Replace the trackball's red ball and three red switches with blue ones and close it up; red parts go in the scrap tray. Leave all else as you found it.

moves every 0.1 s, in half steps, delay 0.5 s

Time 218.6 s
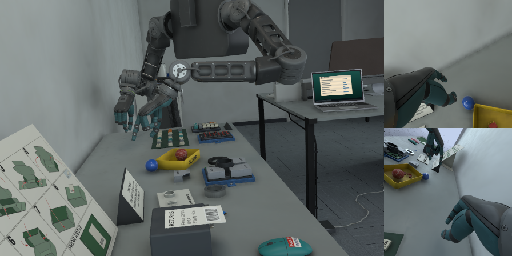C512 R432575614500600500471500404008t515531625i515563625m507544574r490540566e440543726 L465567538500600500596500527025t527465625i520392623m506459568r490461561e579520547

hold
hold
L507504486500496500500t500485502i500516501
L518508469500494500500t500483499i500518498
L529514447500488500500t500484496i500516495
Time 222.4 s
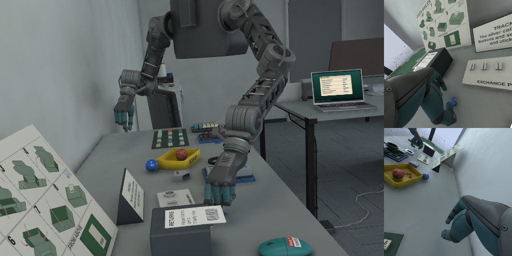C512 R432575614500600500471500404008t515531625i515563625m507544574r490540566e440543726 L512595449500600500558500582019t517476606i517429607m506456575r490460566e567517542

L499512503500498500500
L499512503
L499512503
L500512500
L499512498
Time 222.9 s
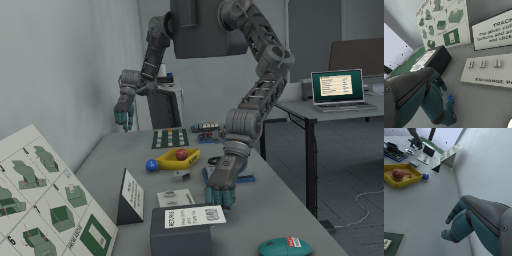C512 R432575614500600500471500404008t515531625i515563625m507544574r490540566e440543726 L512598449500600500557500582019t517476606i517429607m506456575r490460566e567518542

L500510500
L500500500
hold
Li499499501
hold
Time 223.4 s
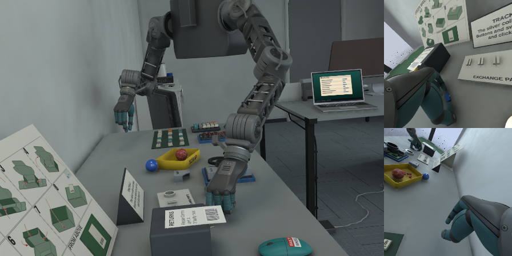C512 R432575614500600500471500404008t515531625i515563625m507544574r490540566e440543726 L512601450500600500556500583019t517476606i517429607m506456575r490460566e565519543

hold
Li500499501
Lt500498500i500502501
Lt501495500i501504501
L501502502i501505500
Li501505500
Li500505500
Lt500499500i500505500
Lt499503500i500504500
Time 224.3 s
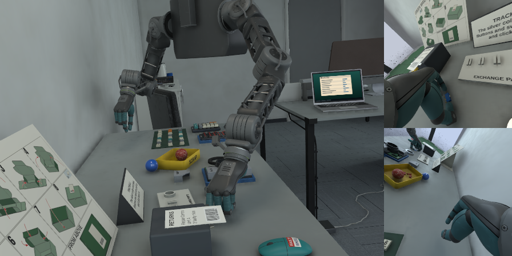C512 R432575614500600500471500404008t515531625i515563625m507544574r490540566e440543726 L512601449500600500556500583017t517476606i517430608m506456575r490460566e564519543

Li500505500
Lt500499500i500501500
Lt500495499i500502499m500500497r500500498
Lt501494499r500500497
L500502500i501503499m500500497
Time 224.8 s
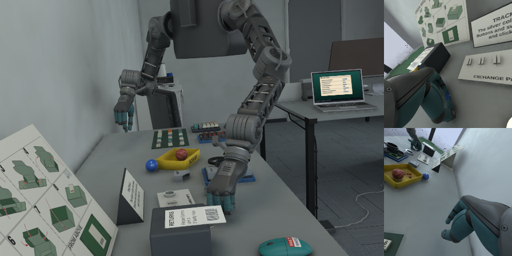C512 R432575614500600500471500404008t515531625i515563625m507544574r490540566e440543726 L512601449500600500556500583009t518471606i518438607m506456575r490460566e565519543

Lm500500497r500500497
Lm500500497r500500497
Lm500500497
Lm500500497r500500497
hold
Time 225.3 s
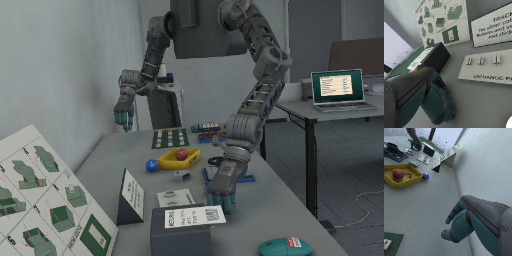C512 R432575614500600500471500404008t515531625i515563625m507544574r490540566e440543726 L512601449500600500556500583008t517470606i518439607m506456572r490460564e565519543

L500500500m500500497r500499498
L500492500
L499482503
L496466508t499498498m500499499r500499499
L492454513
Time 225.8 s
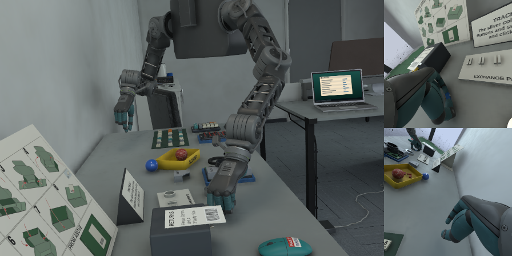C512 R432575614500600500471500404008t515531625i515563625m507544574r490540566e440543726 L512601449500600500556500583007t518470607i519439608m506456567r490460560e564519543

L475456534
L455470559
L440484579500500500500
L437488586
L435488587
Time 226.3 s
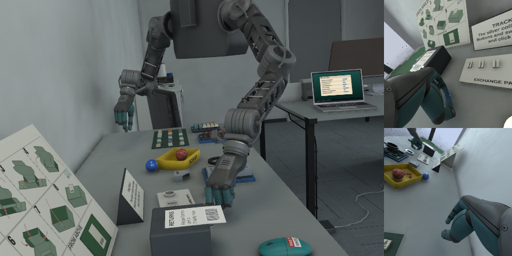C512 R432575614500600500471500404008t515531625i515563625m507544574r490540566e440543726 L511596450500600500556500583007t518469607i519439608m506456565r490458558e568518543

L436486584
L434486585
L434486588
L434488588
L435488587500500500500e481520511
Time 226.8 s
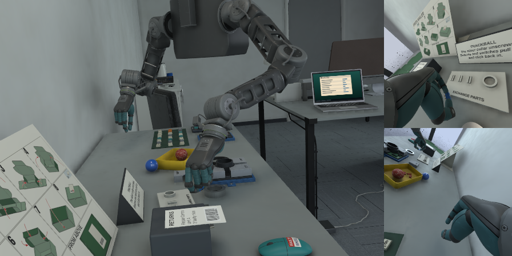C512 R432575614500600500471500404008t515531625i515563625m507544574r490540566e440543726 L499590468500600500556500583007t518469606i519438608m506455565r490458558e578519546

L435488587e476522511
L434486585e470524513
L433488586e464528515
L434486585e460528515
L435486587e456528517
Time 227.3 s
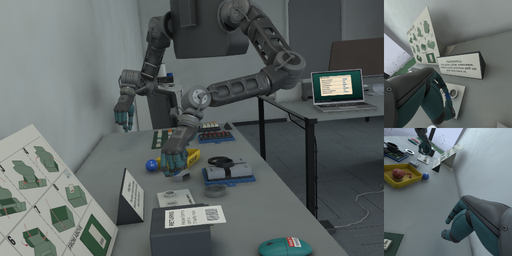C512 R432575614500600500471500404008t515531625i515563625m507544574r490540566e440543726 L482586491500600500556500583007t518469606i519438608m506455565r490458558e578524550

L435486587e450526519
L434488588e445526522
L435488587e442526522
L434488585e439524524
L435488587e436520526
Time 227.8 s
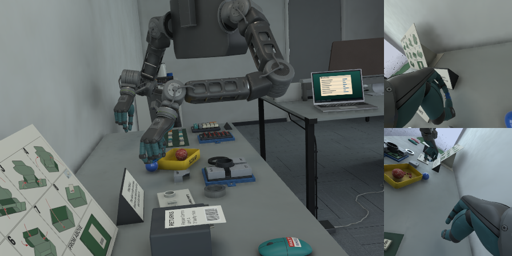C512 R432575614500600500471500404008t515531625i515563625m507544574r490540566e440543726 L466583514500600500556500583007t518469606i519438608m506455565r490458558e570530553

L434488588e434516530
L435486587e432514531
L436488584e433512533
L440488579e433508533
L447490572e441504530
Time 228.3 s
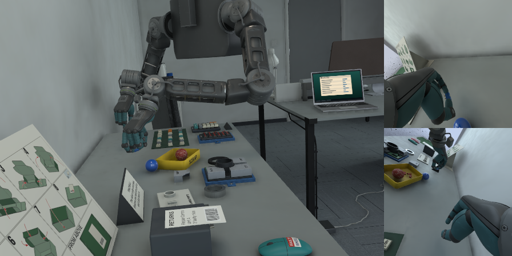C512 R432575614500600500471500404008t515531625i515563625m507544574r490540566e440543726 L449579537500600500557500583007t518469606i519438608m506455565r490458558e556537559

L456492561
L465492545
L475494531
L486498519
L496500508t499499499i500505497
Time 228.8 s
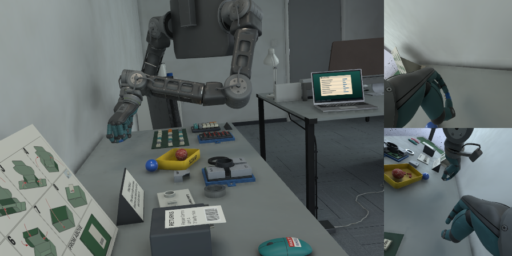C512 R432575614500600500471500404008t515531625i515563625m507544574r490540566e440543726 L433576559500600500557500582007t518469606i519438608m506455565r490458558e539540568

hold
hold
hold
B500500504
B500500512
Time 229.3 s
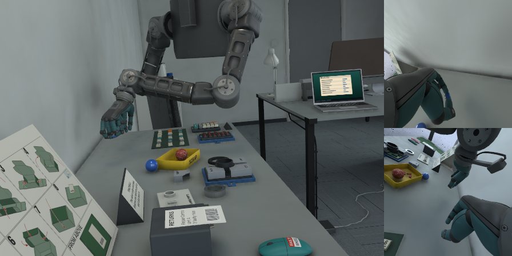C512 R432575614500600500471500404008t515531625i515563625m507544574r490540566e440543726 L426575568500600500557500582007t518469606i519438608m506455565r490458558e530541573

B500500523
B501500534
B501500545
B500500555
B500500563
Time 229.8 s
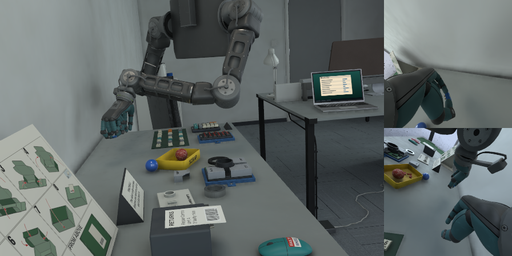C512 R432575613500600500472500404008t515531625i515563625m507544574r490540566e439543726 L427575568500600500556500583008t517470607i518439608m506455565r490458558e530541573

B500500570
B500501575
B501501579
B501500582
B501500583
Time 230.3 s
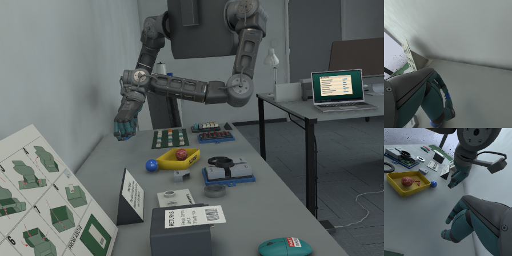C512 R440575600500600500486500401008t515531625i515563625m507544574r490540566e431543715 L442575554500600500543500590008t517470607i518439608m506455565r490458558e541541575

B500500582
B500500579
B500500575
B501500569
B501500562
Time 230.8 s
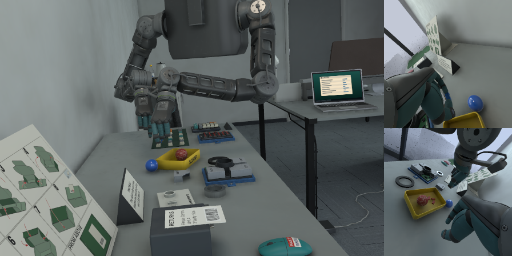C512 R460575580500600500514500401008t515531625i515563625m507544574r490540566e420543688 L474575536500600500516500599008t517470607i518439608m506455565r490458558e564541584

B501501553
B500501544
B500500534
B500499523
B500500511
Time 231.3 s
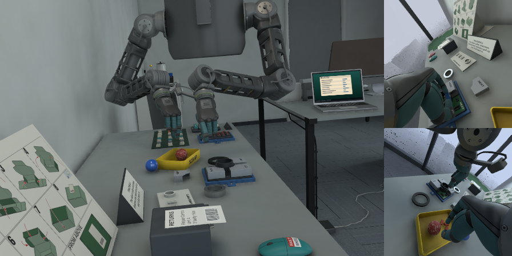C512 R484575567500600500541500409008t515531625i515563625m507544574r490540566e416543659 L509575529500600500489500599008t517470607i518439608m506455565r490458558e583541599

hold
hold
hold
hold
hold
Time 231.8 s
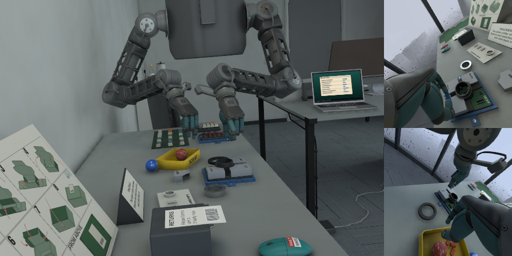C512 R496575563500600500552500415008t515531625i515563625m507544574r490540566e417543644 L527575528500600500476500597008t517470607i518439608m506455565r490458558e591541609

L502496506498502508500
R502498499500498500500 L499494513495504518500
R508492494498490497500 L501492519493506529500
R520482487495476496500 L500488524491508540500
R531468474490460492500 L499486527490510553500
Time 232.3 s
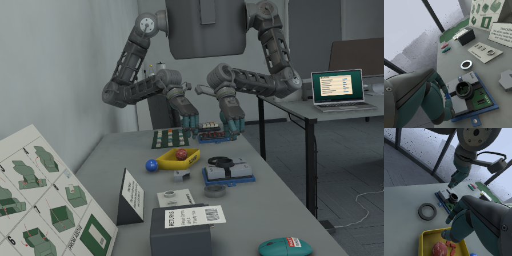C512 R496575563500600500552500415008t515531625i515563625m507544574r490540566e417543643 L527575528500600500476500597008t517470607i518439608m506455565r490458558e592541609

R543458464489446488500 L500486529487510564500
R550452457490436485500 L501488531487510571500e570508586
R555446453491430482500 L500488532489512573500
R557444452491428480500 L498488530489512570500
R556444450493428478500e540482406 L497490528491510569500
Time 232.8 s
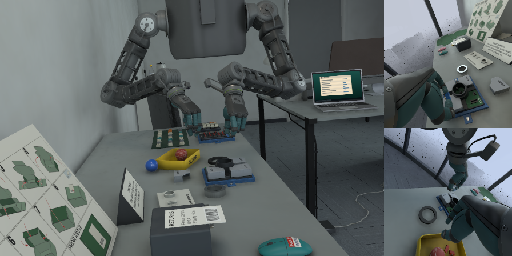C512 R499572561502600497562497421008t515531625i515563625m507544574r490540566e416542641 L526572532476597496481500598008t517470607i518439608m506455565r490458558e599544616

R553448453495432479500 L498492526492508560500
R550458459497440481500 L499494520493506551500
R531488474498460487500 L497494514496504537500
R512516489501482494500 L497496509498502526500
R502522499 L497500507500500514500
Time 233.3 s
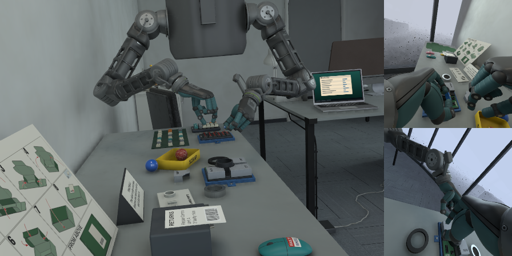C512 R513559549520598494593480470008t515531625i515563625m507544574r490540566e415536619 L523567540424564493491500600008t517470607i518439608m506455565r490458558e615545636

R501512502500500500500 L499500503500500507500
R500504500
hold
hold
hold
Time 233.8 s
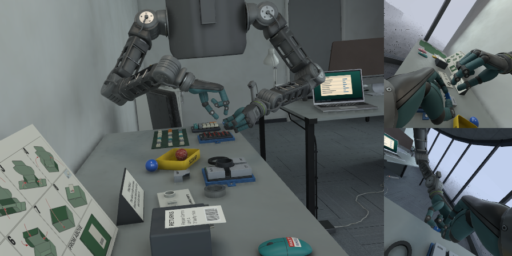C512 R521555542531595502595469506008t515531625i515563625m507544574r490540566e427533603 L522565545406533494494500600008t517470607i518439608m506455565r490458558e625540639

hold
R501506509
R501510516
R505518518498498501500
R507520514
R507520507 L500500500
R506518501
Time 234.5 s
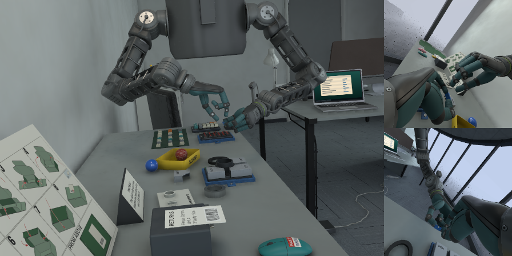C512 R522556542531595502595468505008t515531625i515563625m507544574r490540566e427534603 L523565545405532494494500600008t517470607i518439608m506455565r490458558e627539638

R503512501
hold
hold
hold
Rt500506500i500496500
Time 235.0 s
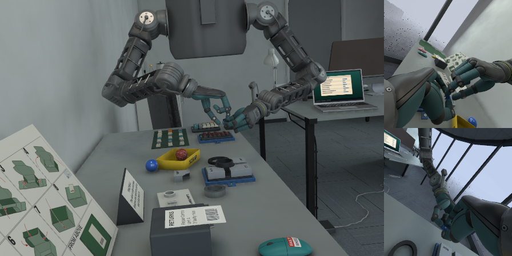C512 R523560545531595502595469507008t515531625i515563625m507544574r490540566e427535605 L523565545405532494494500600008t517470607i518439608m506455565r490458558e627539638

hold
Rt500506500i500495500
Rt500506500i500495500
Rt500505500i500495500
Ri500495500
Rt500504499i500498499
Rt501508497i501494497m500500499r500500499
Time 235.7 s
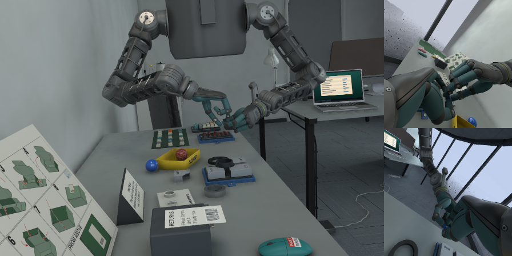C512 R523561545531595502595469506003t515535625i515561625m507544574r490540566e427536606 L522565545405532494494500600008t517470607i518439608m506455565r490458558e627539638

Rt502513495i502490496m500500497r500500497
hold
Rt501511496m500500497r500500497
Rm500500497r500500497
Rm500500497
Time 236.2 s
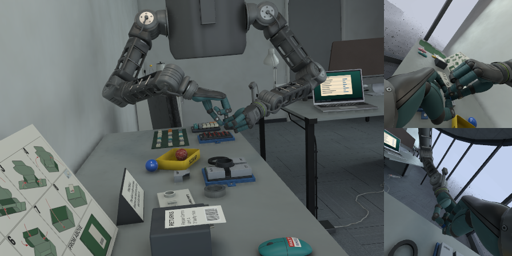C512 R523561545531595502595469506000t515538625i516557626m507544574r490540566e427536606 L523565545405532494494500600008t517470607i518439608m506455565r490458558e627539638

Rm500500497r500500497
hold
Rm500500497r500501497
hold
Lt499499499i500502499
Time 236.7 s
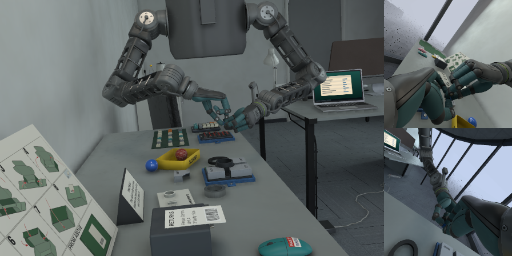C512 R523561545531595502595469506000t515540624i516557625m507544570r490540561e427536606 L523565545405532494494500600008t517470607i518439607m506455565r490458558e627539638

Rm500500497r500501498 Lt499500500i500501500
Lt500502500i500498500
Lt500505502i499496500
Rm500501499r500502499 Lt500507501i499492500m500501502r500501502
Lt500506500m500501505r500501505
Lt500502499m500500506r500501506
Lt500499499m500500506r500501505
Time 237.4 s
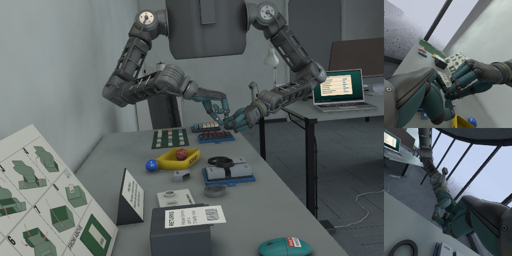C512 R523561545531595502595469506000t515540624i516556625m507544564r490542557e427536606 L523565545405532494494500600008t517470607i518438608m506455565r490458558e627539638

L506498501m500500505r500501504
L517494500
R499496498501504502500 L534488501
R499488496501510502500 L551484504m500500501
R496492491501524504500 L546486500501500494500
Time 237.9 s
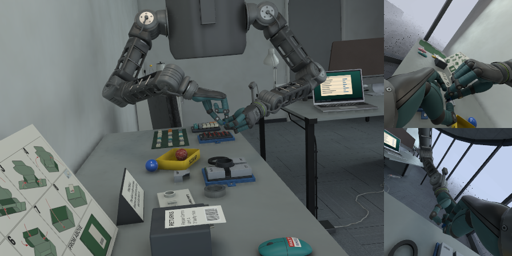C512 R523561545531595502595469506000t515540624i516557626m507545563r490544555e427536606 L522565545405532494494500600019t517477607i517430608m506456570r490459563e627539638

R490512485501542509500 L524494493502502484500
R485528481503558512500 L503504483502502470500
R482534476505568511500 L495510472503500455500
R484536472506574513500t502510497e512528543 L499512462504498442500e457526469
R484538472508576512500e533536543 L502512456504500435500e460514440
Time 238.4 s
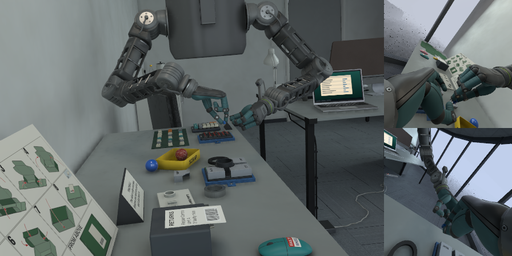C512 R523560545530595500595470502000t515540624i516557626m507545563r490544555e427536606 L530562545405532494494500600017t517476607i517430608m506456574r490460566e633535638

R485538471509574511500 L502514453504504430500e459502421
R484538472511574509500 L498516453503508428500e456492409
R483538471513576508500 L493516457499516431500
R484540470513576508500 L495516460497526435500
R485540471513572506500 L497518463494538441500
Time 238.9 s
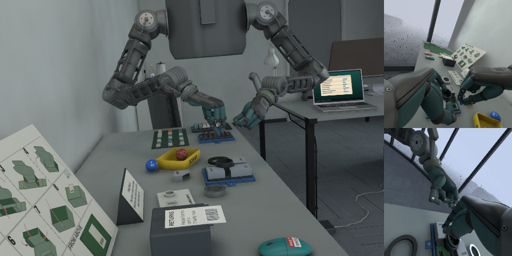C512 R518568539517598492584481449000t515540624i516557625m507545563r490544555e425539614 L532565539423564496495500600017t517475607i517430608m506456574r490460566e628537635

R485540474514566503500e548506489 L497518463494550451500
R488540482511550502500e518496476 L498520461492558462500
R492538488504528502500e498492479 L498522458493566476500
R498530497e492494488 L501524458496570486500
R501518502 L504524459497572492500
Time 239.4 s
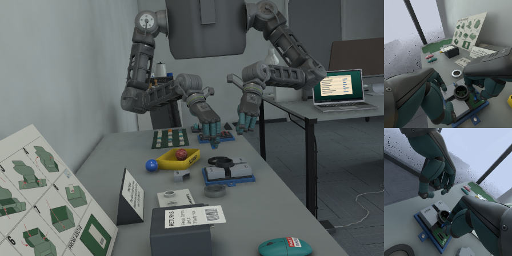C512 R514577531506600496534494406000t515540624i516557625m507545563r490544555e440548622 L533571528473596502511501599017t517475607i517430608m506456574r490460566e618535614

R500506500 L504524459498568497500
R499502498 L504520459498564501500
L502516467499554503500
L500512478499538503500
L499508488500524500500
